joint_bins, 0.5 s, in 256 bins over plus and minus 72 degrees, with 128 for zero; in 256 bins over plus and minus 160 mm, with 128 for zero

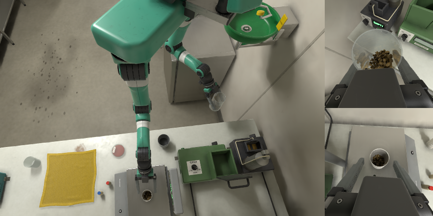R joints 53 -5 90 0 -46 -1, 237 -515 181, 38 -51 -77, -80 -60 0, 76. L joints -12 -22 115 0 -50 0, 313 132 235, 67 -14 -73, -21 -98 0, 71. Torso joints 610. Base. Camera 328 -498 1273, -25 36 -90, 83 56 0

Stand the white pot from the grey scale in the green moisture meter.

128 143 96 128 145 128 220 128 128 128 128 128 128 212 128 128 128 128
